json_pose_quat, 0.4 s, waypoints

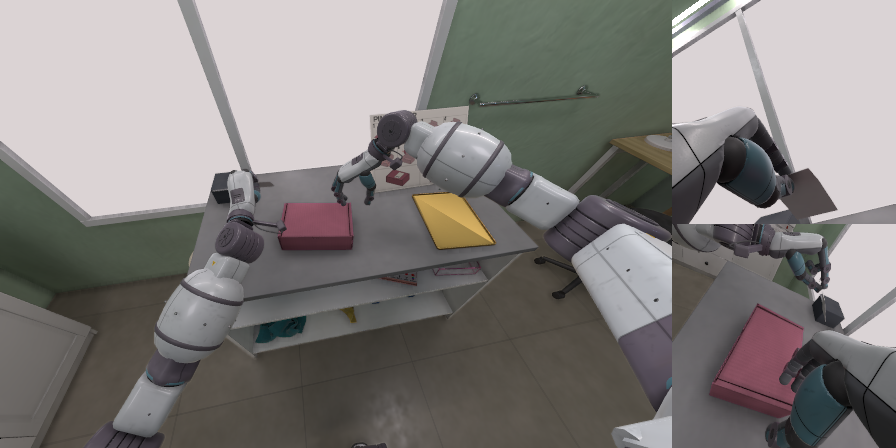R 733 -148 135, -4 -11 -99, 30 95 -12, 57, tips 22 19 153, 30 97 154, 5 96 154. L 803 168 184, 85 -3 -52, -52 -21 -83, 0, tips 21 -49 153, 25 -66 155, 9 -55 84. Base. Head -8 49. Camera 205 -11 633, 65 -9 -75, -14 -99 0
{"right": {"position": [0.733, -0.148, 0.135], "rotation": [0.010, -0.152, -0.987, 0.059], "gripper": 0.057, "thumb": [0.022, 0.019, 0.153], "index": [0.030, 0.097, 0.154], "middle": [0.005, 0.096, 0.154]}, "left": {"position": [0.803, 0.168, 0.184], "rotation": [0.297, -0.673, 0.555, -0.389], "gripper": 0.000, "thumb": [0.021, -0.049, 0.153], "index": [0.025, -0.066, 0.155], "middle": [0.009, -0.055, 0.084]}, "base": [0.000, 0.000, 0.000], "head": [-0.138, 0.851]}

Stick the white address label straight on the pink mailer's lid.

{"right": {"position": [0.732, -0.148, 0.135]}, "left": {"position": [0.756, 0.086, 0.179], "rotation": [0.293, -0.659, 0.562, -0.405], "thumb": [0.022, -0.050, 0.153], "index": [0.025, -0.062, 0.154], "middle": [0.009, -0.054, 0.085]}}
